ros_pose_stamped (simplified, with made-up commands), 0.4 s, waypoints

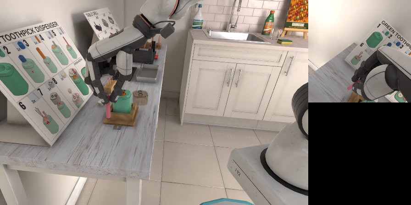R 512 -250 945, 7 -2 -100, 98 -18 8, 1, tips 21 53 176, 34 73 178, 9 76 178, -14 59 85, -31 57 77. Camera 544 266 1208, -27 -84 -48, -96 27 6
pose: {position: {x: 0.5117, y: -0.2503, z: 0.9446}, orientation: {x: 0.768, y: 0.640, z: 0.024, w: 0.030}}
gripper: {position: 0.0005}
thumb: {thumb_x: 0.0215, thumb_y: 0.0530, thumb_z: 0.1764}
index: {index_x: 0.0339, index_y: 0.0732, index_z: 0.1782}
middle: {middle_x: 0.0090, middle_y: 0.0765, middle_z: 0.1778}
ring: {ring_x: -0.0138, ring_y: 0.0589, ring_z: 0.0855}
little: {little_x: -0.0306, little_y: 0.0571, little_z: 0.0772}

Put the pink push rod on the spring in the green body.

pose: {position: {x: 0.4628, y: -0.3356, z: 1.0315}, orientation: {x: 0.766, y: 0.642, z: 0.028, w: 0.014}}
gripper: {position: 0.0000}
thumb: {thumb_x: 0.0214, thumb_y: 0.0584, thumb_z: 0.1746}
index: {index_x: 0.0334, index_y: 0.0706, index_z: 0.1768}
middle: {middle_x: 0.0088, middle_y: 0.0739, middle_z: 0.1767}
ring: {ring_x: -0.0139, ring_y: 0.0591, ring_z: 0.0853}
little: {little_x: -0.0293, little_y: 0.0568, little_z: 0.0780}
